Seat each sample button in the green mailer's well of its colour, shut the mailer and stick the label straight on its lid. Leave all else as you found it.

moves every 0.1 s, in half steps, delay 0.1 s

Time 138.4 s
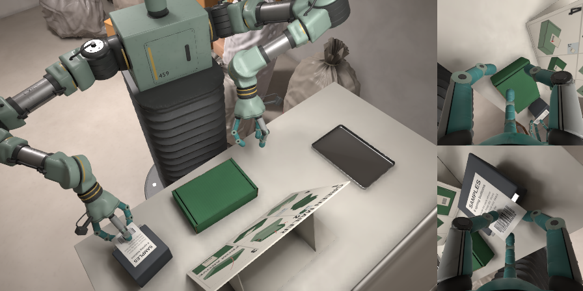C550 R419713348535588469435547560047t500469647i527516647m473516646e335647395 L517694416513591460559460430056t500536646i531482646m468482647e568610464

R517462487
R511466494
hold
hold
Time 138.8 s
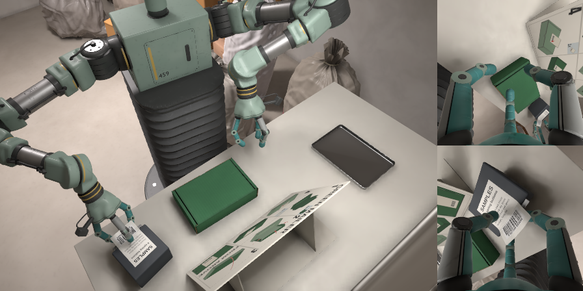C550 R422708346535588469435547560047t500469647i527516647m473516646e337646393 L517694416513591460559460430056t500536646i531482646m468482647e568610464

hold
hold
R499496504t500504500i496497500m503498500
R499492504t500505500i495497500m504498500
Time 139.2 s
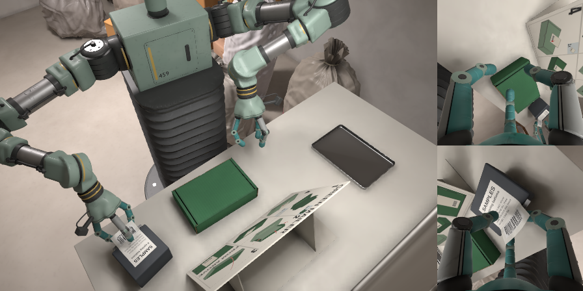C550 R422708346535588469435547560047t500469647i527516647m473516646e338646392 L517694416513591460559460430056t500536646i531482646m468482647e568610464

R499480504t500505500m504498500
R500464502t500505500i495497500m504498500
R502448500t500505500i495497500m504498500
R504434499t500505500i495497500m504498500
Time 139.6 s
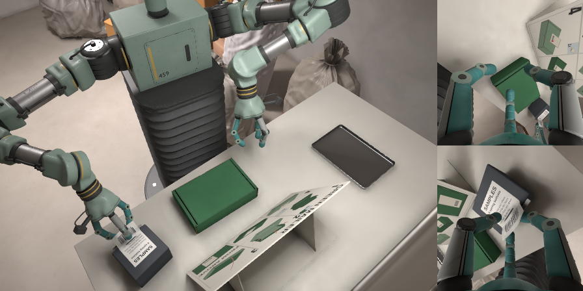C550 R422705346535588469435547560035t500475647i521512647m477513646e337645393 L517694416513591460559460430056t500536646i531482646m468482647e568610464

R504418499t500505500i495497500m504498500
R510408502t500505500i495497500m504497500
R531414517499504504500t500505500i495497500m504497500
R562430535498508508500t500505500i495497499m504497500e556460457
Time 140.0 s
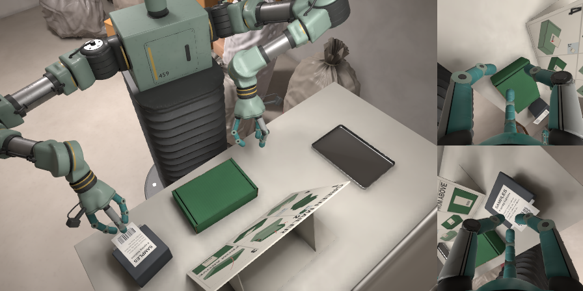C550 R423693346535588469435547560022t500482647i516509647m482511646e337642393 L517694416513591460559460430056t500536646i531482646m468482647e568610464

R595456554498514512500t500505500i495497499m504498500
R617474567497516516500t500505500i495497500m504498500
R629488576497518514500t500505500i496498500m504498500
R632492581498518512500t500505500i496498500m504498500
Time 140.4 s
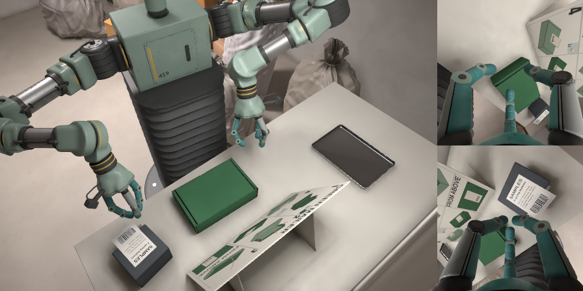C550 R436687353527590466436544564011t500488647i510506647m486508647e348636385 L517694416513591460559460430056t500536646i531482646m468482647e568610464

R634494583499518506500t500505500i495497500m504497500
R633496585500518502500t500505500m504497500
R634502583501516496500t500505500i496498500m504497500
R632510581502514492500i497498499m505498500
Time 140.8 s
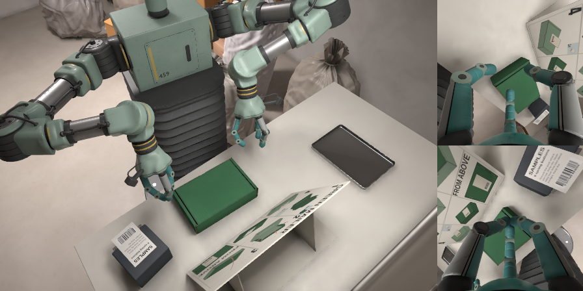C550 R456686365520591463441542569001t500493647i507504648m491505647e372631374 L517694416513591460559460430056t500536646i531482646m468482647e567610464

R631520578504512489500t500503499m505497500
R621528574505510487500t500505498i494496497m504498498
R591540564504508489500t500506497i493495496m505497496
R555550552m504498497
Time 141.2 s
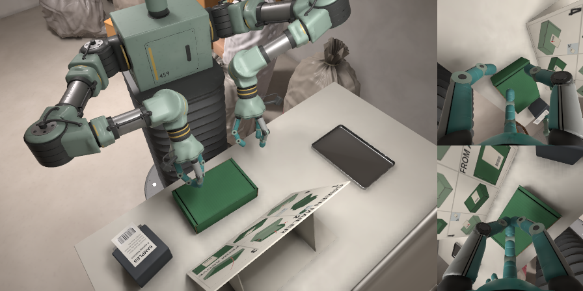C550 R476689376523590463448543574000t500494648i506505648m492504648e397632370 L517694417513591460559460430056t500536646i531482646m468482647e567610464

R518552543m505497497
R494548538i493495496
R482540535500500498500
R479534532t500505497
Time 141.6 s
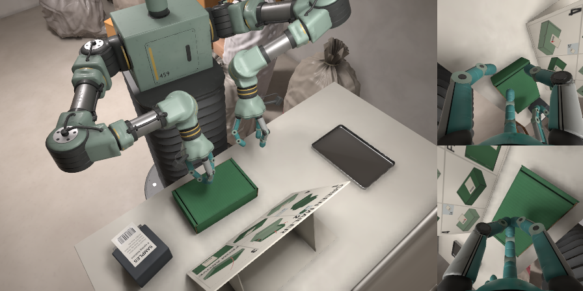C550 R480697383524590463450544575000t500494648i506505648m492505647e406638370 L517694417513591460559460430056t500536646i531482646m468482647e567610464

R483522525i494495496
R489512516
R494506509i494496496
R497502505t500504497
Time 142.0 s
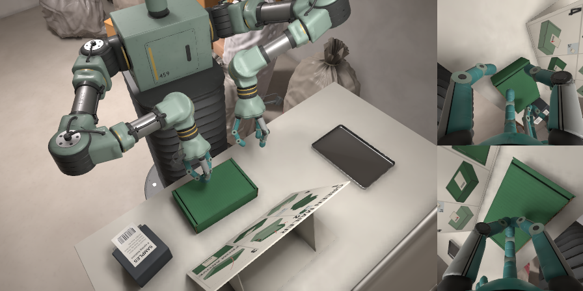C550 R478701386524590463450544575000t500494647i506505648m492504647e406641369 L517694417513591460559460430056t500536646i531482646m468482647e568610464

hold
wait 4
R496498501i495497497
hold
Rt500504498
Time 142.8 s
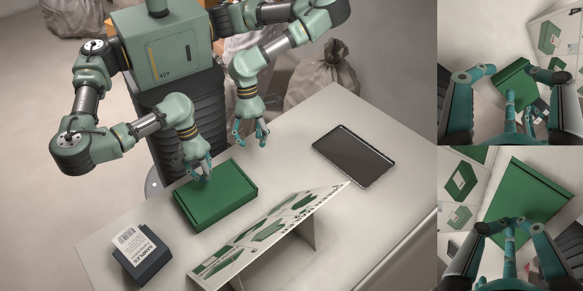C550 R478702387524590464450544575000t500493647i506504647m492504647e406641369 L517694417513591460559460430056t500536646i531482646m468482647e568610464

hold
hold
R476496487500498502500t500501499i497499498m503498498
R451496471497496505500t500490500i508505499m494504499
R418494450496494509500t500478500i519511500m484510500
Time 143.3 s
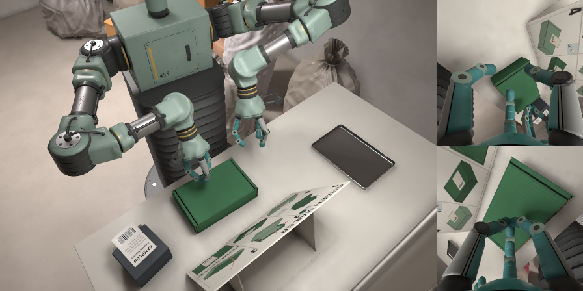C550 R477702387524590464450544575000t500493647i506505647m492504647e405642369 L517694417513591460559460430056t500536646i531482646m468482647e568610464

R395494437496492511500t500476500i522513500m481511500e376480505
R380494428496492511500
R373494424496490509500i508504500
R371494424496488507500t500498500m497502500
